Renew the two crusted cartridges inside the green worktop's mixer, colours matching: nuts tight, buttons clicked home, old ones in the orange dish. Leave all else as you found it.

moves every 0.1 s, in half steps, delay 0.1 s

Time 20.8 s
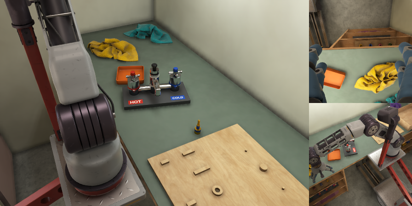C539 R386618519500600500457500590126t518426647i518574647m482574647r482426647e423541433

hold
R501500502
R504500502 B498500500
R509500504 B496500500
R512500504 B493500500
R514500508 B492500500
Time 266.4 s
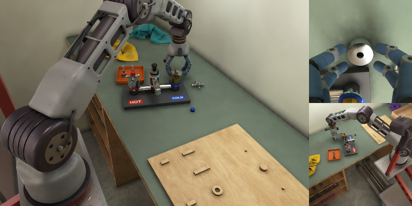C539 R523665504500600500600500508048t518468646i518532647m482532646r482468647e478563430

R500524500t500505500i500495500m500495500r500505500
R500514500
Rt500505500i500495500m500496500r500505500
Rt500505500i500495500m500496500r500505500
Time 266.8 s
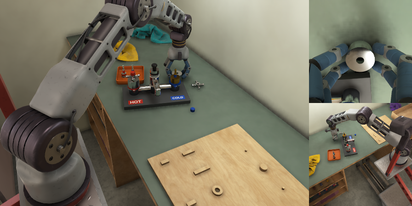C539 R523669504500600500600500508039t518473646i518528647m482528646r482473647e479565431

Rt500505500i500495500m500496500r500505500
Rt500505500i500495500m500496500r500505500
Rt500503499i500496499r500504499
Rt500507497i500488496m500489497r500511496
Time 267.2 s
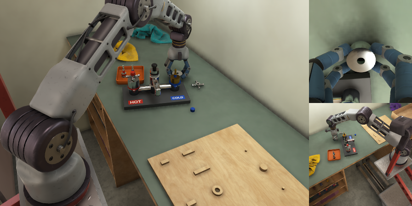C539 R523669504500600500600500508033t518476647i518525647m482526647r482476647e479565431

Rt500512495i500480493m500481493r500519493
Rt500513496i500479493m500480493r500519493
R498498501i500480493
R498482501
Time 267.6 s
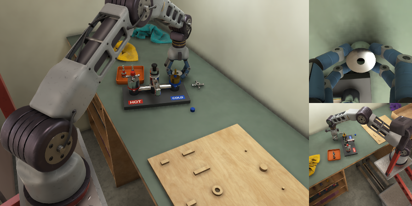C539 R523669504500600500600500508029t519477646i518523646m482524646r482477646e479565431

R500462500i500481494
R501434497500498500500
R500418493498494501500
R498408482500486500500
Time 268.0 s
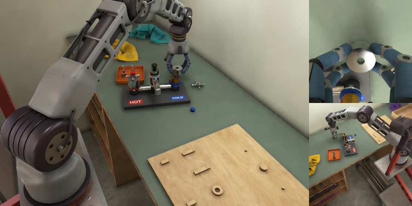C539 R523659503500600500600500509029t519478646i518523646m482524646r482477646e477562429

R494414468500476500500
R492428458500468500500
R493450455498464501500
R492466453498464501500
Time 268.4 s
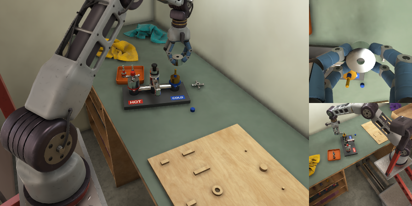C539 R521643496500600500596500527029t519478646i518523646m482524646r482477646e474550422

R492472453500464500500
R494478452500464500500
R494482452498464501500
R492482453498464501500
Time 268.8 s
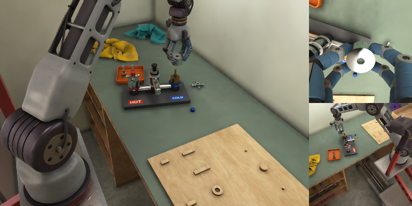C539 R520638486500600500586500552029t519478646i518523646m482524646r482477646e472540414

R490484454500466500500
R494496464500472500500
R497508476500482500500
R499510487498490501500
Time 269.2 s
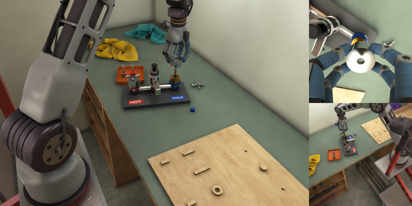C539 R519636478500600500572500569029t519478646i518523646m482524646r482477646e469534408

hold
hold
hold
R499514503
R498530504
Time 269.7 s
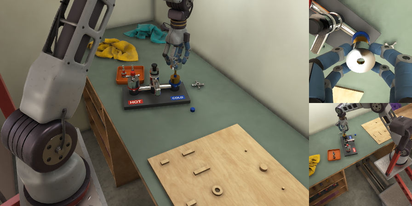C539 R518637477500600500570500571029t519478646i518523646m482524646r482477646e469534407

R498544501
R499548498
R500550500
R500546500
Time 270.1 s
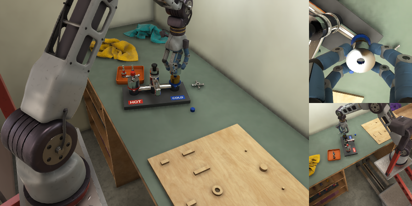C539 R518645477500600499570500571029t519478646i518523646m482524646r482477646e471536410

R500536500
R500528500
R500520500
R500518500
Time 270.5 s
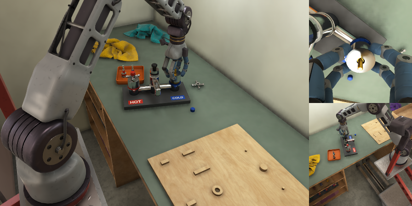C539 R518653477500600499570500571029t519478646i518523646m482524646r482477646e473539412

R500512500
hold
hold
R500500500t500506498i500490497m500491497r500510497
Rt499500500i500499500m500499500r500501500
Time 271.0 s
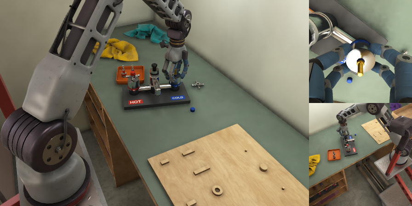C539 R518655477500600500570500571030t519477646i518523646m482524646r482477646e473540413

Rt500499500i500501500m500501500r500499500
hold
Rt500499500i500501500m500501500r500499500
hold
Rt500495500i500505500m500505500r500495500
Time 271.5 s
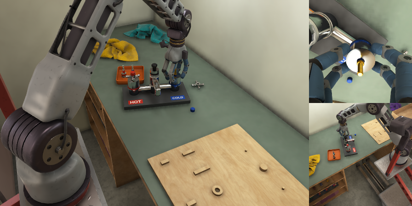C539 R518655477500600500570500571034t519475646i518525646m482526646r482475646e473540413

Rt500492500i500508500m500508500r500492500
Rt500494500m500506500
R500492500i500503500m500503500r500497500
R500478500m500500501
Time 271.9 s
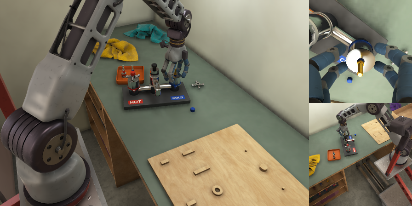C539 R518655477500600499570500571048t519468646i518532647m482532646r482468647e473540413

R500454500
R500432500m500499500
R512424504t500503500i500497500m500497500r500503500
R537438510t500505500i500495500m500495500r500505500
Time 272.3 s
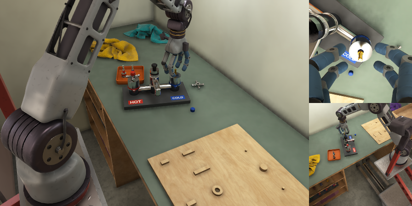C539 R518644477500600500570500571048t519468646i518532647m482532647r482468647e471537410

R564464517i500495500m500495500r500505500
R584496521t500505500i500495500m500495500r500505500
R591524526t500505500i500495500m500495500r500505500
R589542525t500502499i500497499m500497499r500503499
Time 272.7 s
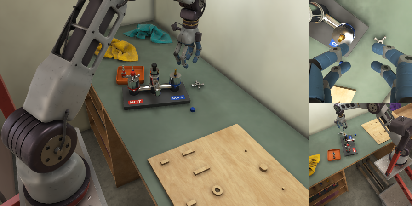C539 R532638481500600499570501571036t519474646i518526647m482526647r482474647e476540411

R579556521t500506499i500490498m500490498r500510498
R562574516502500499500t500501500i500498500m500498500r500501500
R541586512t500504499i500495499m500494499r500505499
R520586506t500498501i500503501m500503501r500497501
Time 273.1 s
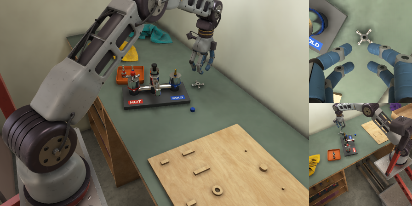C539 R547652485500600500570501571026t519478646i518520646m482520646r482479646e488556417

R508574502
R502552499
R500530500
R500514500
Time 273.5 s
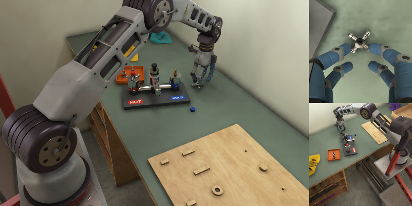C539 R549665486500600500570500571029t519477647i518522646m482522646r482478646e492565421

R500504500
hold
hold
R500510500500504500500
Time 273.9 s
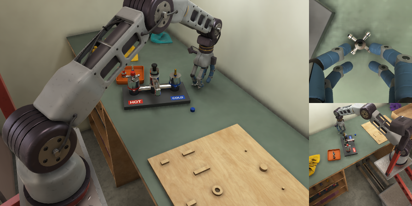C539 R549666486500600500570500571029t519477647i518523646m482523646r482477646e492565421

R499520498500508500500
R499526498
R499524498500504500500t500502500i500499500m500499500r500501500
R500520500t500505500i500496500m500495500r500504500
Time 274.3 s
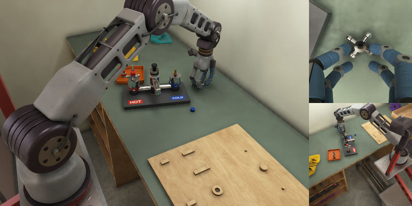C539 R549670485500600500573500569029t519477647i518523646m482523646r482477646e492567421

R500512500
Rt500505500i500496500m500495500r500504500
Rt500504500i500496500m500496500r500504500
R500500500t499505500i500496500m500495500r500504500
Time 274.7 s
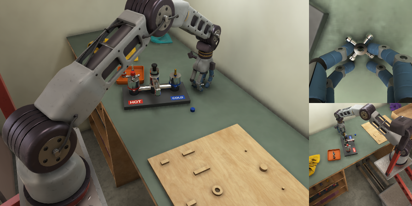C539 R549672485500600500573500568020t519483647i518519647m482517647r482482646e493568422

Rt499500500i500501500m500495500r500504500
Rm500495500r500504500
Rm500495500r500504500
Rm500495500r500504500
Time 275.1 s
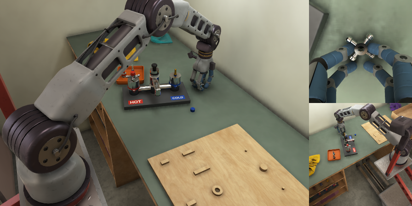C539 R549672485500600500573500568021t518483647i518520647m482512647r482486646e493568422

Rm500495500r500504500
Rm500495500r500504500
Rm500496500r500504500
Rm500497500r500505500
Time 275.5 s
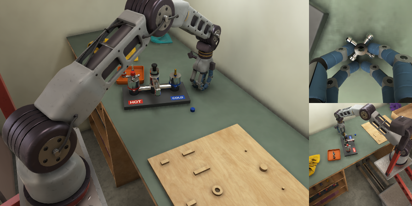C539 R549672485500600500573500568021t518483647i518520647m482506647r482491646e493568422

Rr500505500
Rt500507498i500491498m500491496r500508497
Rt500517493i500477491m500477487r500521488
Rt500526487i500465481m500465476r500533477
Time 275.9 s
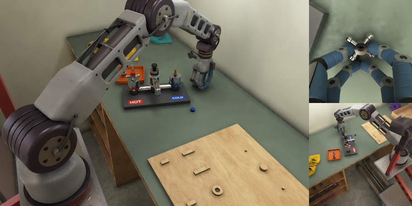C539 R549672485500600500573500568018t518484647i518518646m482505647r482493647e493568422

Rt500527486i500463479m500464474r500535475
Rm500464474
hold
hold
R500484500
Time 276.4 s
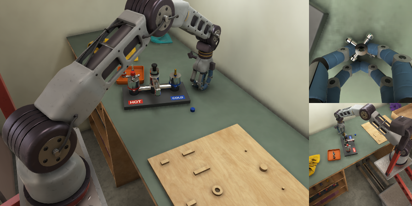C539 R549672485500600500573500568015t518486646i518517646m482504646r482494646e493568422

R500466500
R500440500
R496422498
R484408493
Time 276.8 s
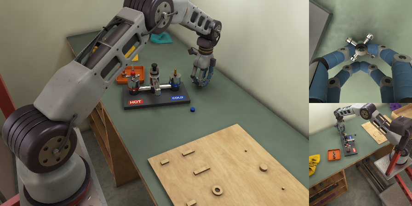C539 R549666485500600500573500568015t518486646i518517646m482504646r482494646e492565421

R472410489500498500500
R453418482
R439428474498498501500
R425442471498496501500
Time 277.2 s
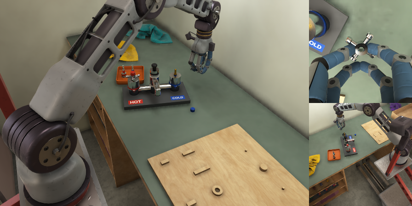C539 R543648483501600500573499569015t518486646i518517646m482504646r482494646e485552415

R421456467
R422470466501496502500
R433484471
R456506482
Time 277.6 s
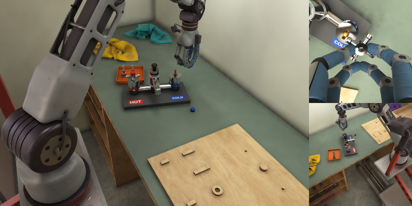C539 R527638476500600500571500571015t518486646i518517646m482504646r482494646e474537408

R481520493
R496516498498500501500
hold
R498500501
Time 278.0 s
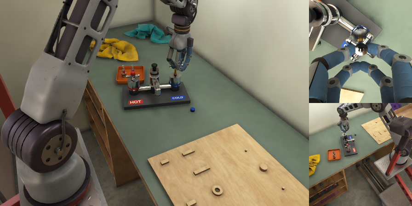C539 R522640474500600500570500571015t518486646i518517646m482504646r482494646e471534406

hold
R500500500
hold
R500502500
R499506498
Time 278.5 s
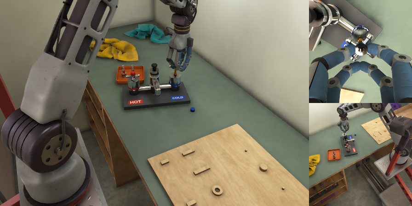C539 R521640474500600500570500571015t518486646i518517646m482504646r482494646e471534406

R499512498
R499518498
R500522500
R500522500
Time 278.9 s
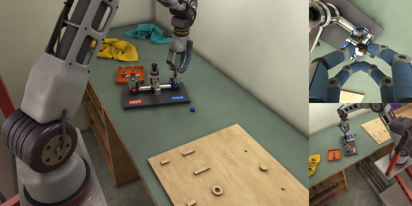C539 R521643473500600500570500571015t518486646i518517646m482504646r482494646e472535407

R500522500
R500526500
R500526500
R500526500
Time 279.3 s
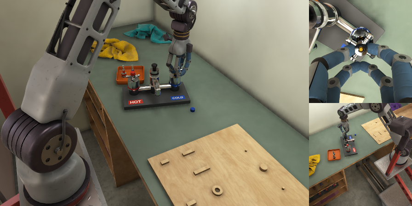C539 R521646474500600500570500571014t518486646i518517646m482504646r482494646e473536408

R500520500
R500514500
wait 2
R500506500
R500504500t501519490i500472486m500472482r500527483
R500502500t500507497i500490496m500490495r500510495
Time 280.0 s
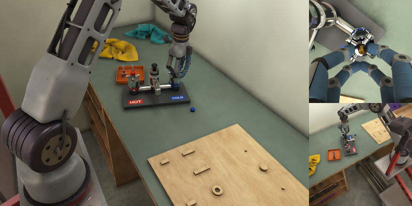C539 R521648474499600500570500571014t518486646i518517646m482504646r482494646e473537409

R500500500t500499500i500500501m500500501r500500501
Ri500501500m500501500r500499500
hold
Rt500499500m500500499r500500499
Rt500497499i500502499m500502499r500498499
Rt500493500i500506500m500508500r500492500
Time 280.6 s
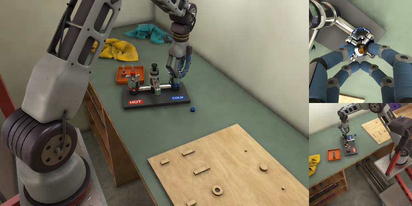C539 R521648474500600500570500571020t518483646i518520646m482506647r482491646e473537409

Rt500490500i500511500m500513500r500486500
Rt500494501i500508501m500515501
R500492500t501498500i500503500m500511500
R500476500t501502500i500499500m500506500
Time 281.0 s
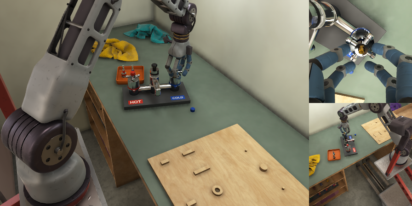C539 R521648473500600500570500571037t518475646i518528646m482517647r482481646e473537409

R502452499i500497500
R502430496
R512432481t500502500m500499500r500501500
R525456456i500496500
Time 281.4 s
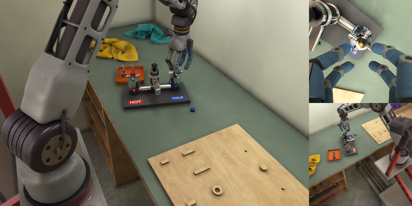C539 R521639473500600500570500571034t519477646i518526646m482523647r482477646e471533406

R536498437t500503499i500496499m500494498r500505499
R537536430t500511496i500484495m500483494r500516494
R536562433t500500501i500499500m500501500r500499500
R536568433i500502502
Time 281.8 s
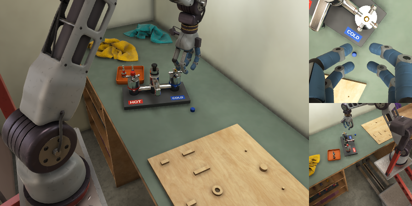C539 R528637462500600500570500571022t519482645i518520645m482516645r482483645e473530399

R535570436t500494502r500491503
R535572438
R529574449
R521576461
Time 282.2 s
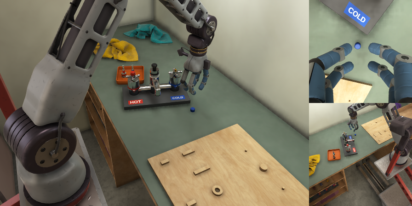C539 R535651448500600500570500571027t519478646i518522647m482521646r482479646e480533397

R510566478
R505548490
R502526499
R500512500
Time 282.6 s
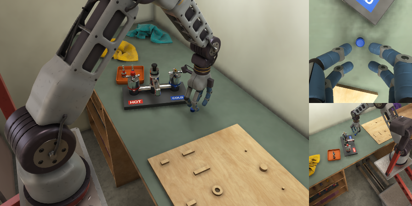C539 R538665443500600500570500571027t519478646i518522647m482522646r482478646e486538398

hold
R500500500
hold
R500506500
R499514498
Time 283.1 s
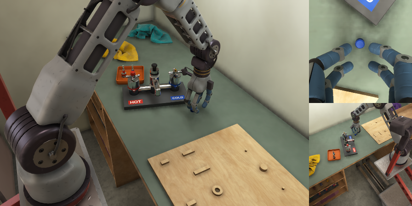C539 R538667443500600500570500571027t519478646i518522647m482522646r482478646e487539399

R499522498
R499526498
R500524500t500503500i500496500m500497500r500503500
R500514500t500504500i500495500m500496500r500504500
